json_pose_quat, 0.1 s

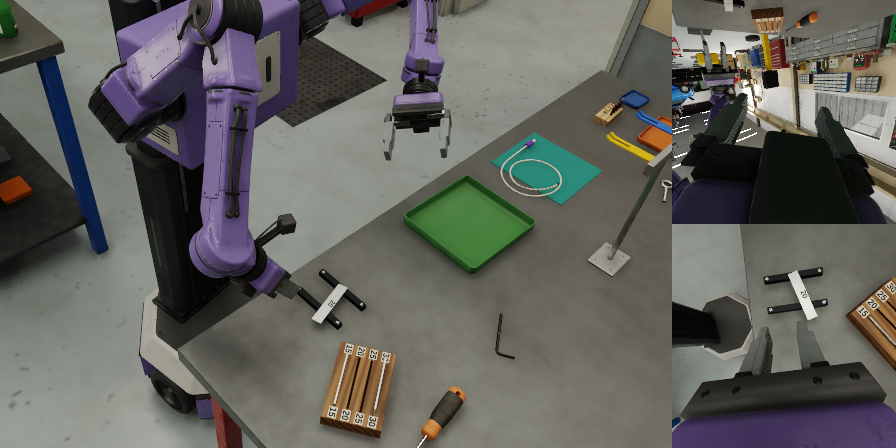R 431 -245 99, 11 55 -83, 99 -14 4, 35. L 483 74 234, 48 -84 -25, 87 42 27, 94. Camera 891 -797 965, -39 59 -70, 80 60 6
{"right": {"position": [0.431, -0.245, 0.099], "rotation": [0.179, -0.717, -0.632, -0.233], "gripper": 0.035}, "left": {"position": [0.483, 0.074, 0.234], "rotation": [0.568, 0.490, 0.620, -0.228], "gripper": 0.094}}

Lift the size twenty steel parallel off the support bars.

{"right": {"position": [0.467, -0.206, 0.075], "rotation": [0.166, -0.674, -0.699, -0.171]}}
